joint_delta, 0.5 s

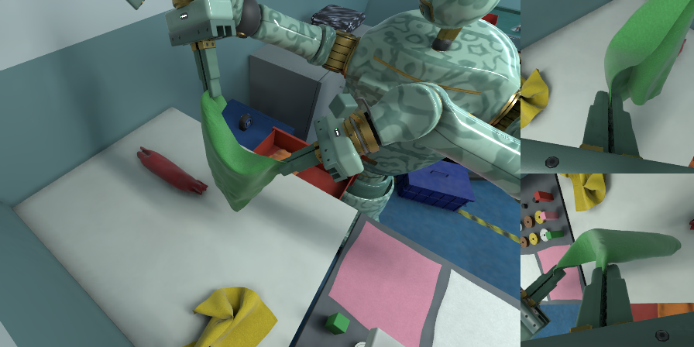R joints 129 42 -72 65 153 -129 81, 611 -275 1167, 26 39 -89, 1 -92 -40, 2. L joints 117 14 -80 91 92 -66 50, 602 -113 1072, 51 -62 -60, -80 -60 -5, 2. Torso joints 190. Base. Camera 854 4 1405, -50 -34 -79, -61 79 4

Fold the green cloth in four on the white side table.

R485470498459549419394501 L552484523378752340303501 B500500500
